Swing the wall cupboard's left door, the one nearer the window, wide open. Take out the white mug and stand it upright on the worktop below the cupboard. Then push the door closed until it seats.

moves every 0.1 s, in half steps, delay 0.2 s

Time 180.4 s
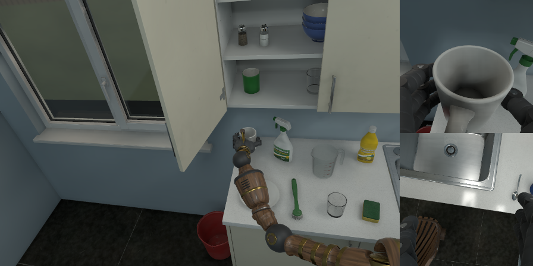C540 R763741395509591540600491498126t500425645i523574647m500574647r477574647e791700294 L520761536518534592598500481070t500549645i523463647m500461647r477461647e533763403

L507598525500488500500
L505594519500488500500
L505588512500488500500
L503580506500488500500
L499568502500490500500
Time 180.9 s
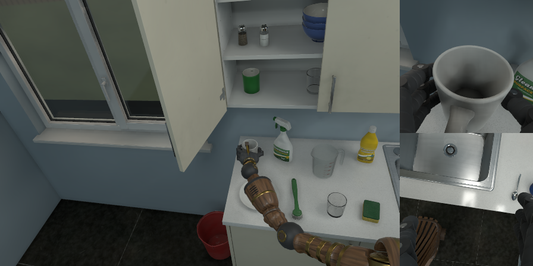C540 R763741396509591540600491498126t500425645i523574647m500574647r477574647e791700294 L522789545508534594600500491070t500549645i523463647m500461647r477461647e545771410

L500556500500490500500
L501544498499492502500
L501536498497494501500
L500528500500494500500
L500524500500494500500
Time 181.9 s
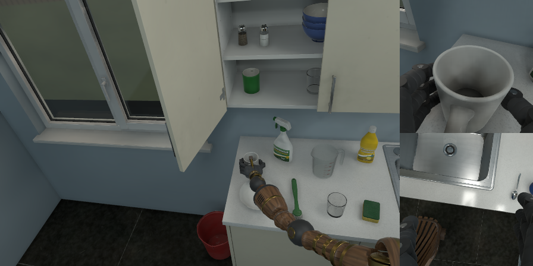C540 R764741395509591540600491498126t500425645i523574647m500574647r477574647e791699293 L522812547496534594600500504070t500549645i523463647m500461647r477461647e554774414

hold
hold
Lt500473497i500516497m500515498r500515498
L499508497t500491500i500505499m500505499r500505499
Lt500501500i500499500m500499500r500499500
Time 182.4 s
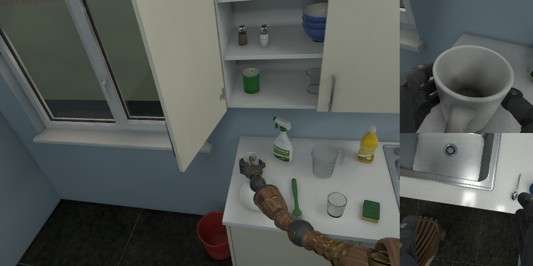C540 R764741396509591540600491498126t500425645i523574647m500574647r477574647e790698293 L522812547496534594600500504070t500549645i523463647m500461647r477461647e554775414

L503506499t500502500i500498500m500498500r500498500
Lt500503500i500497500m500497500r500497500
L500506500t500503500i500496500m500496500r500496500
Lt500512500i500483500m500485500r500485500
Lt500512500i500481500m500482500r500483500
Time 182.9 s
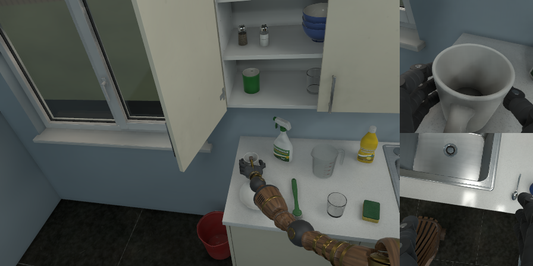C540 R764741396509591540600491498126t500425645i523574647m500574647r477574647e791700294 L522813547496535594600500504077t500553644i523460647m500458647r477458646e554775414

Lt500509500m500486500r500486500
R500500500 Lt500502500
Lt500498500
Lt500498500
hold
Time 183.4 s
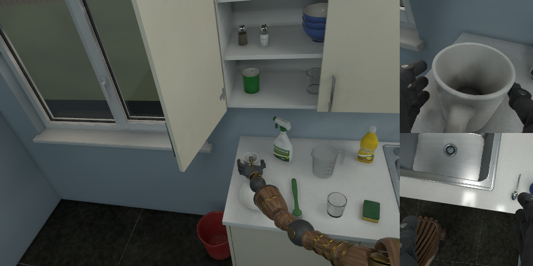C540 R764741396509591540600491498126t500425645i523574647m500574647r477574647e791699294 L522813547496535594600500504104t500563645i523441647m500441647r477441647e554775414

L499496497
hold
L505490496500504500500
L504482489498508499500
L497472473497510498500
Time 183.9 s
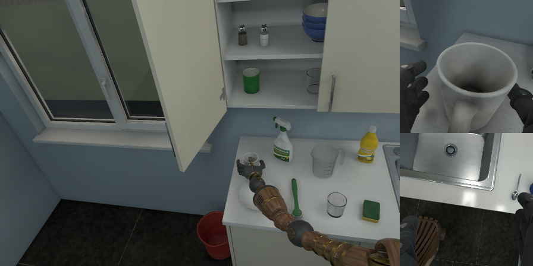C540 R764741396509591540600491498126t500425645i523574647m500574647r477574647e791700294 L522812546497535594600500503102t500561645i523441647m500441647r477441647e553775413

L489462457496512500500
L488460448496512500500
L489462446496510500500
L494472458496508500500
L500482475496506500500
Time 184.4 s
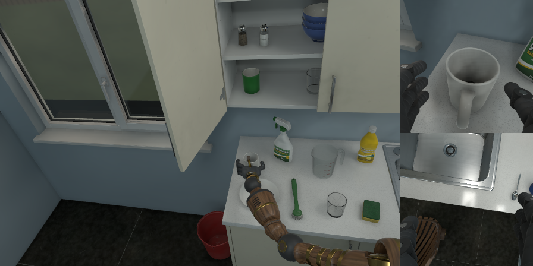C540 R763741395509591540600491498126t500425645i523574647m500574647r477574647e791700294 L521804536505538592600500494103t500561645i523441647m500441647r477441647e543778402

L501492489
R500498500
L499498497
R498498499 L498500499
R498500499
